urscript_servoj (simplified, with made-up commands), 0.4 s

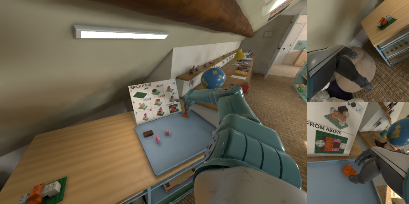R joints 22 88 -39 56 70 -42 64, 346 -816 56, 0 0 -100, 20 -98 0, 45, tips 16 17 124, 24 77 125, 6 77 125. L joints -2 64 34 123 76 -81 2, 431 419 193, 0 0 -100, -96 29 0, 96, tips 15 12 123, 21 -106 124, 4 -106 125. Torso joints 209. Base. Head -55 30. Camera 162 -74 566, 49 -71 -51, -82 -57 0
right: servoj([0.3794, 1.5405, -0.6799, 0.9747, 1.2137, -0.7261, 1.1182])
right: rq_move(136)
right: set_thumb([0.016, 0.017, 0.124])
right: set_index([0.024, 0.077, 0.125])
right: set_middle([0.006, 0.077, 0.125])
left: servoj([-0.0433, 1.1111, 0.5984, 2.1520, 1.3178, -1.4063, 0.0277])
left: rq_move(0)
left: set_thumb([0.015, 0.012, 0.123])
left: set_index([0.021, -0.106, 0.124])
left: set_middle([0.004, -0.106, 0.125])
set_torso([0.209])
set_base([0.000, 0.000, 0.0000])
set_head([-0.9681, 0.5314])

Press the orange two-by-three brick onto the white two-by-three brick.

right: servoj([0.3962, 1.4635, -0.6715, 0.9154, 1.1517, -0.7117, 1.1210])
right: rq_move(149)
right: set_thumb([0.015, 0.019, 0.124])
right: set_index([0.024, 0.075, 0.125])
right: set_middle([0.006, 0.074, 0.125])
